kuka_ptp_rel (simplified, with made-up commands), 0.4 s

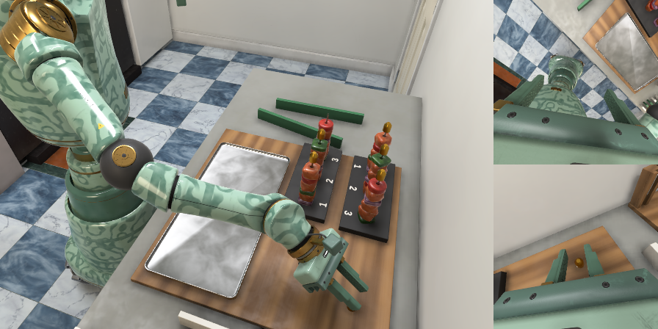R joints 47 52 -40 46 30 -36 -116, 600 -693 884, 62 -54 -57, -67 -75 -1, 31. L joints 132 1 -87 88 164 -115 127, 343 -67 1237, 0 0 -100, 0 -100 0, 110. Torso joints 346. Base. Camera 340 -984 1539, 12 71 -69, 98 -17 0

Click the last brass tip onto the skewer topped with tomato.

R: PTP_REL {A1 0.09, A2 -0.19, A3 -0.09, A4 -0.36, A5 -0.13, A6 0.23, A7 -0.06}
L: PTP_REL {A1 -0.03, A2 -0.05, A3 -0.02, A4 -0.11, A5 0.00, A6 -0.04, A7 -0.04}
